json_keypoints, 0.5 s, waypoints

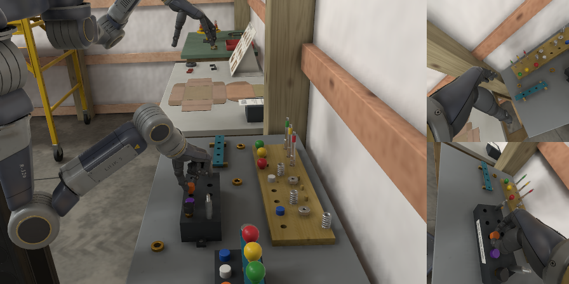R 397 -25 93, 0 0 -100, 60 80 0, 7, tips 15 32 124, 16 62 125, 7 45 62, -10 43 56, -22 42 51. L 402 354 371, 0 0 -100, -100 0 0, 96, tips 15 12 123, 21 -106 124, 4 -106 125, -13 -107 122, -28 -104 102. Base. Camera 482 -848 598, -2 90 -43, 100 1 -4
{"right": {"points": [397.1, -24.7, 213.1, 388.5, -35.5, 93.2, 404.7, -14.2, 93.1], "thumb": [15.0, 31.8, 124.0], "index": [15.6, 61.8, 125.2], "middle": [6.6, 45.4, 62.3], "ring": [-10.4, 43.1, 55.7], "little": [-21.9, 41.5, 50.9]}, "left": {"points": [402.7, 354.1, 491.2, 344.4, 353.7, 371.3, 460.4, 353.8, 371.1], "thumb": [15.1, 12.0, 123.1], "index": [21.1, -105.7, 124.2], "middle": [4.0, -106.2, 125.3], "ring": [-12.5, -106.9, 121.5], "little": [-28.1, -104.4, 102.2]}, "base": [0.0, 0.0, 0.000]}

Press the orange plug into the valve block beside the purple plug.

{"right": {"points": [397.9, -23.7, 203.5, 390.5, -32.0, 83.6, 402.8, -16.2, 83.4], "thumb": [20.1, 66.9, 107.5], "index": [22.0, 27.7, 107.2], "middle": [6.6, 44.5, 62.8], "ring": [-10.6, 43.5, 55.4], "little": [-21.2, 40.7, 51.9]}, "left": {"points": [403.0, 353.7, 491.5, 344.8, 353.5, 371.6, 460.8, 353.5, 371.4]}, "base": [0.0, 0.1, 0.000]}
